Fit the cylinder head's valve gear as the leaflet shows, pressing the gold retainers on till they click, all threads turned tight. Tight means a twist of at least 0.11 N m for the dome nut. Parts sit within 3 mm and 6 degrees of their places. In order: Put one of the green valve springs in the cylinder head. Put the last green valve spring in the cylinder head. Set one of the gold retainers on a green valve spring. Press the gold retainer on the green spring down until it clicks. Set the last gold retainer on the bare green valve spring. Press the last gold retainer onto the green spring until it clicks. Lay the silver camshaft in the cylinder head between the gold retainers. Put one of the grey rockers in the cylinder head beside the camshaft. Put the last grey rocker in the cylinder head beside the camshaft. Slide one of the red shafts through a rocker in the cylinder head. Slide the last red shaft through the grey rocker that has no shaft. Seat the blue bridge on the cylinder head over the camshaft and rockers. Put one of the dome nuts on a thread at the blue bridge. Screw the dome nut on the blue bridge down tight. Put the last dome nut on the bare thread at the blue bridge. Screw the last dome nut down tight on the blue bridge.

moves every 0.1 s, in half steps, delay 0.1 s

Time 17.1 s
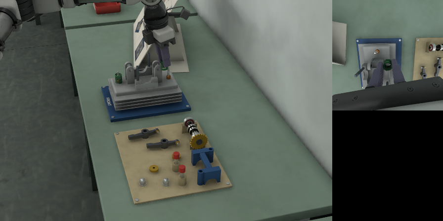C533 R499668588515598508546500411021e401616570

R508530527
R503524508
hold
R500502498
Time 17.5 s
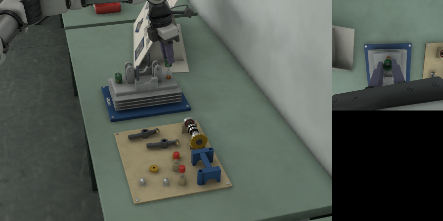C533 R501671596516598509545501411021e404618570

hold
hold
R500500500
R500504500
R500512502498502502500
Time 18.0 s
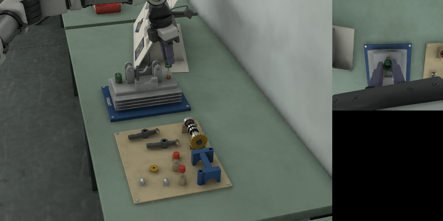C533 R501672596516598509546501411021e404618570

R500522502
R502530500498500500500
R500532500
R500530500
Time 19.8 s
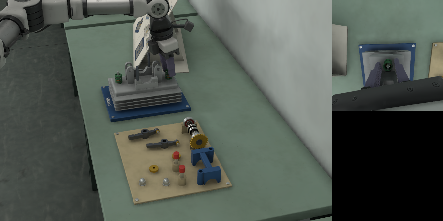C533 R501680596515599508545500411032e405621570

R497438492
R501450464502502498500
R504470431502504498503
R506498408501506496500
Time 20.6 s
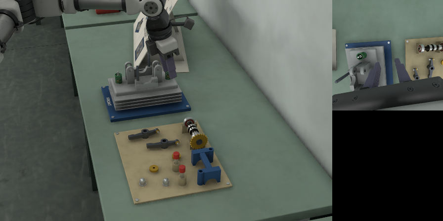C533 R502672571520597510541501409036e401617570

R506528394501508492503
R506530394501506494500
R506530394501506494500
R506534394503508493500
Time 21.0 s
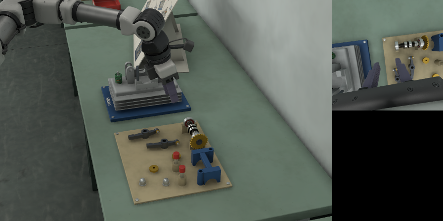C533 R504678545526596510536500407039e405619570

R507538398503508493500e540522496
R506544404501506494500
R505550412501504494500
R504542433501504496500
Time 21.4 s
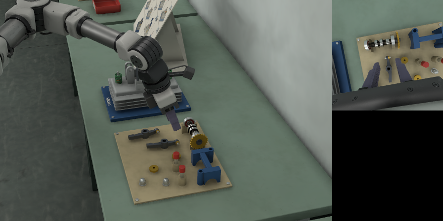C533 R506686526530595511531501405039e412623569

R503530455
R501516478
hold
hold
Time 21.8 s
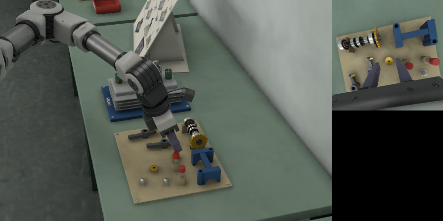C533 R507693516532594511530501405039e419627567

R500498500
hold
hold
R502516500
R506530501502502498500
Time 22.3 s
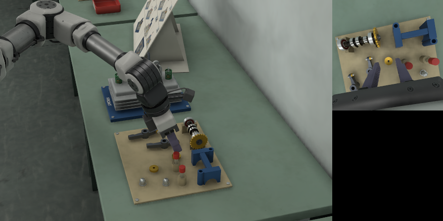C533 R506693516532594511530501404039e419627567

R508536501
R506534501
R504526501
R502518500
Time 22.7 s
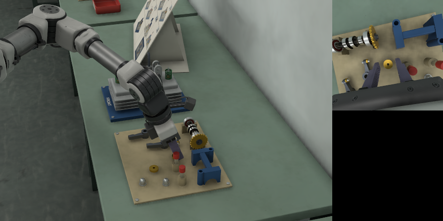C533 R508700516533594511529501404039e420630566

R500510500
hold
hold
R500500500500500500461
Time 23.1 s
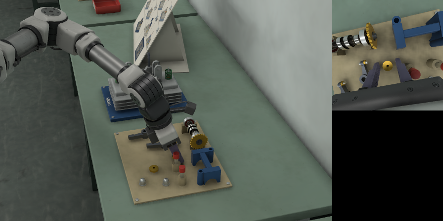C533 R508702516534594511529501404039e421631566

hold
hold
hold
hold
hold
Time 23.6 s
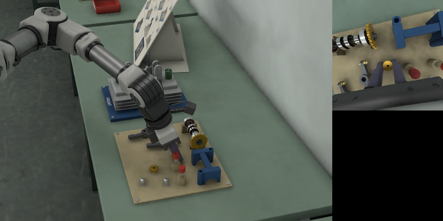C533 R508702516534594511529501404023e421631566

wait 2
R500484500e500496500
R498466502e494488503
R490454516500498500500
R479448534500496500500
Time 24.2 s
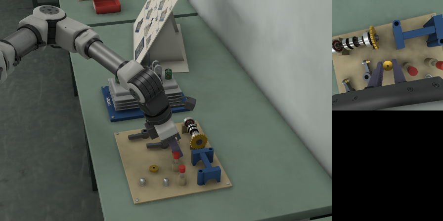C533 R508698516533594511529501404023e420630567

R468442553500494500500
R460440569500490500500
R453448578498488500500e417472511
R450458584498488502500e412480507
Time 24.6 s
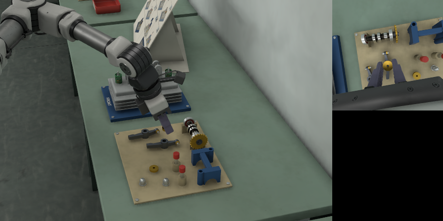C533 R500685529533594513534501406023e408622569

R449470589500488502500e411484503
R447478591500488500500e413490497
R445482591500488500500e410496495
R445486591500486500500
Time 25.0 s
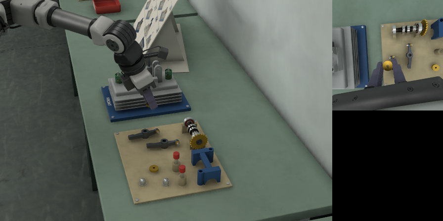C533 R487678550531594515544500410023e383619570

R445486591502486500500
R445486591502486500500
R445484593500488502500
R447484591500488502500
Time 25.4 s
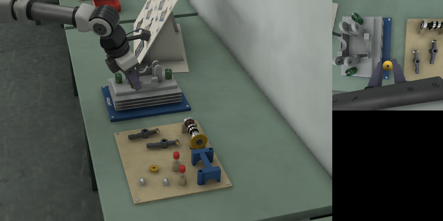C533 R476676567530594519552501414023e371618568

R449488589500488500500
R450494582500488500500e457508484
R461504565500490500500
R474510542500494500500
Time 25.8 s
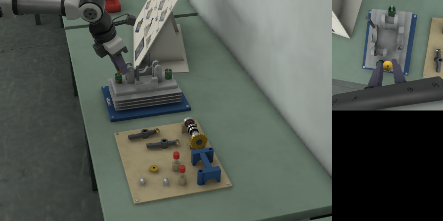C533 R465674585527594521559501419023e360618564

R489508522
R497504507502498500500
R500500500
hold
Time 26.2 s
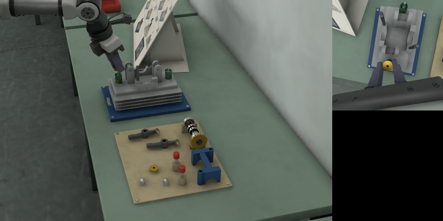C533 R462675589527594522561501420023e358619563

R500500500
R500508500
R500514500
R500518500
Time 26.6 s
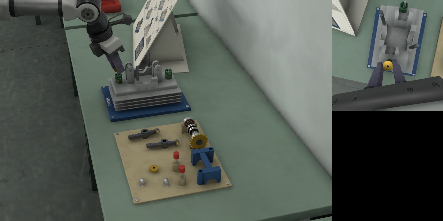C533 R462677590527594522561501420023e357620563

R500516500
R500510500
R500504500
hold
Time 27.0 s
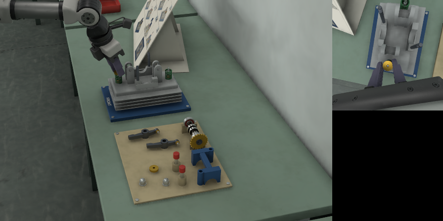C533 R462679590527594522561501420023e358621563

hold
R500502500500500500511
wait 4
R500500500
hold
hold
R500490500
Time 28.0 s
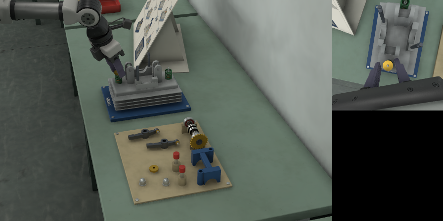C533 R462679590527594522561501420034e357621563

R500482500500500500476
R503484504
R507490507
hold
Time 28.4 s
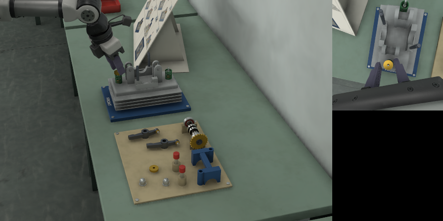C533 R463676590527594522561501420024e358620563

hold
hold
R502504500
R502510502
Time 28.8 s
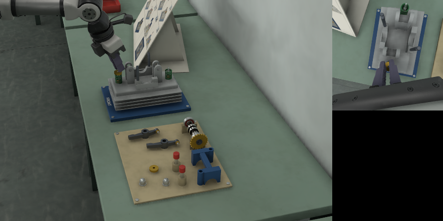C533 R463676590527594522561501420010e358619563

R502512502
R500514500
R502520502
R502524502
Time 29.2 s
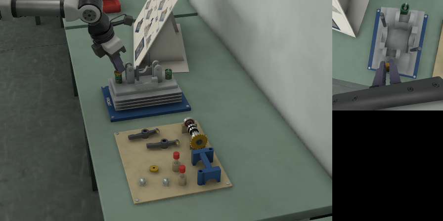C533 R464677591528593523561501420010e359620564

R502530502
R502532502
hold
hold
R500514500
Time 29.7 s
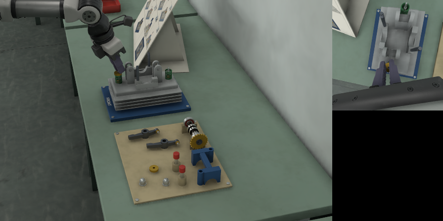C533 R464677591528593523561501420010e359620564

R500498498
R501478492
R505462479500504500500
R515470451500508500500
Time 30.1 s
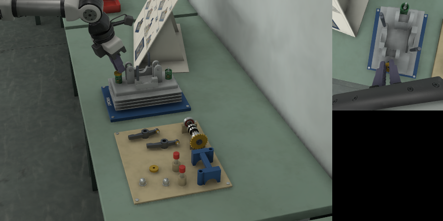C533 R464674589527594522560501420010e359617563

R525490423500510500503
R530502406500512500503e522500509
R530510402500514500506
R530520402500514500500
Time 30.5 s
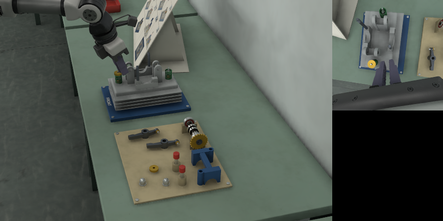C533 R469672573529594520554501416016e363617565

R530526402498514500505
R530528404498514500500
R530530404500514500504
R530530404500514498500e563516513
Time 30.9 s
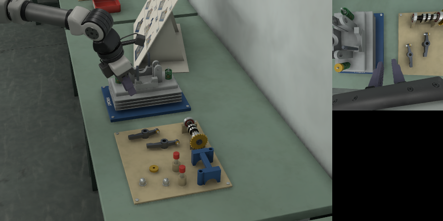C533 R475677555530594517546501411021e370617567

R530530402500514498505e569520512
R528530405500514500500e576520511
R528530405500514500504
R530530404500514500500
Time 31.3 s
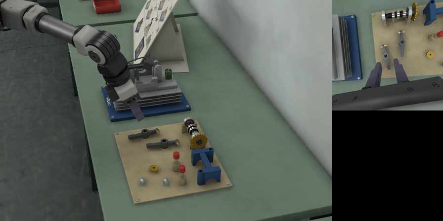C533 R483684531533594514535501406034e390621570

R530530404498514500505
R528528407498512500500
R525526413500512498500e587526489
R520520432500510498500e571522487
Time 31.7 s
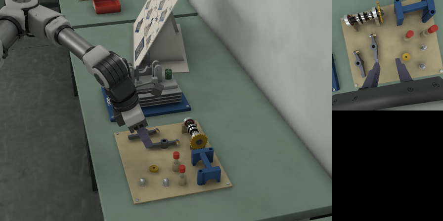C533 R489691511534594510526501403039e410625569

R513514454500506500500e549516489
R507506479500504500500
R501502494
hold
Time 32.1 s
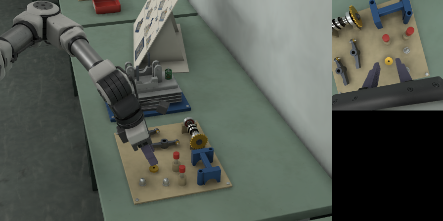C533 R492693503535593509522501402039e416627568

hold
R502514502
R506528501
R506536501
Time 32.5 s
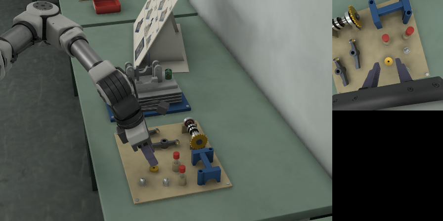C533 R492695503535593509522501402039e417629568

R506534501500498500500
R504526499
R502518500
R502510502
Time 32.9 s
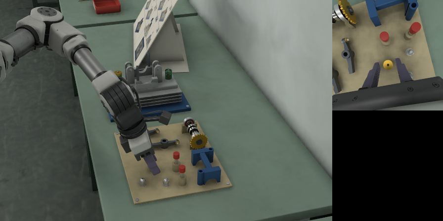C533 R493701503535593509522501403039e418632567

hold
hold
R500500500500500500461
hold
hold
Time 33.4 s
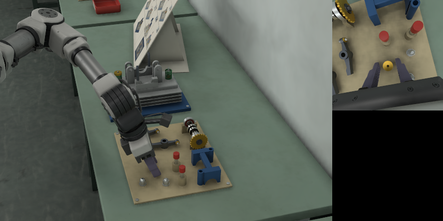C533 R494702503535593509522501403039e418632567

hold
hold
hold
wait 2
R500482500
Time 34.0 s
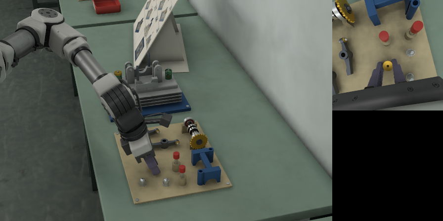C533 R494702503535593509522501403023e418632567

R501464506
R502456528500498500500e475478508
R504456554500496500500
R508454582500494500500
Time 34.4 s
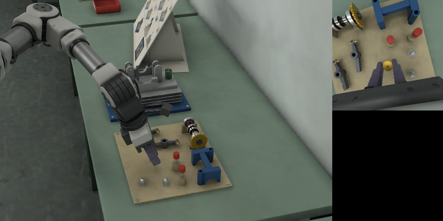C533 R494694509534593509524501403023e413627569

R511454598500492500500
R512458603500492500500
R510464608500492500500e442486505
R510468610500492500500
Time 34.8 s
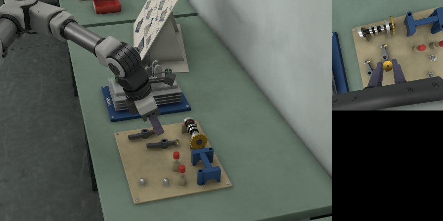C533 R496686528534593511529501404023e402622570

R510470610500492500500
R512470609502492500500
R510472610502492500500
R510472610500492500500
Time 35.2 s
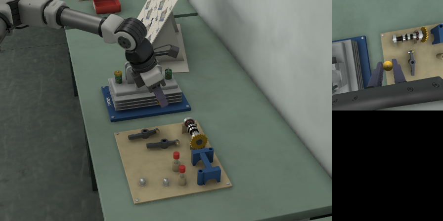C533 R498678555533594513535501406023e392619570

R510470610500492500500
R510470610502490500500
R510474610502490500500
R512484607500492500500
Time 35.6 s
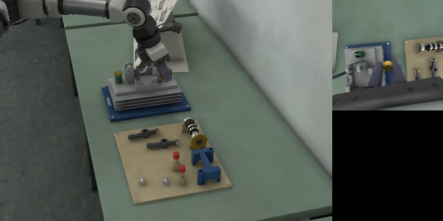C533 R499672575532593515540501408023e391617570

R511498601500492500500e516518502
R507514576e514524502
R505524548502496498500e506518501
R503518522
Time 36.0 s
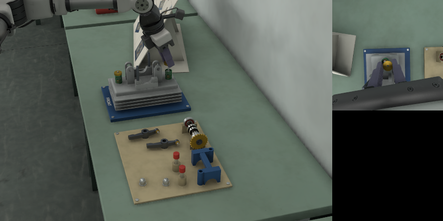C533 R501674595532593516545500411023e394621571

R501508506
hold
hold
R500504500
R500510500500500502500
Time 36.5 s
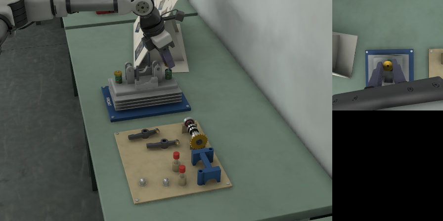C533 R501675596532593517545501411023e394621571

R500512500
R502512500
R500512500
R500512500
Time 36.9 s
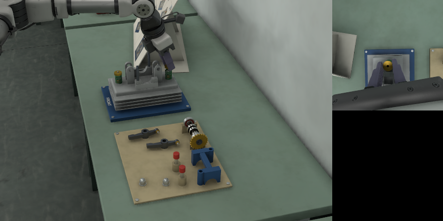C533 R502677596531593517545501411023e395622571

R500508500
hold
hold
R500500498500500500511
hold
